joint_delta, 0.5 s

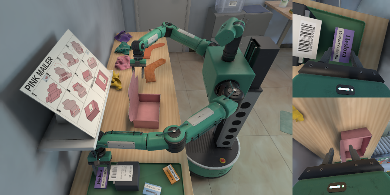R joints 107 31 -95 92 -65 71 -30, 616 -35 989, 2 42 -91, -100 2 -2, 50. L joints 89 41 -94 44 71 -89 98, 752 582 826, -3 37 -93, 100 8 0, 60. Torso joints 495. Base. Camera 448 939 1734, 9 -71 -70, -100 -7 -5

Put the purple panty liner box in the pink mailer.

L530547503601466509483499 B500500500
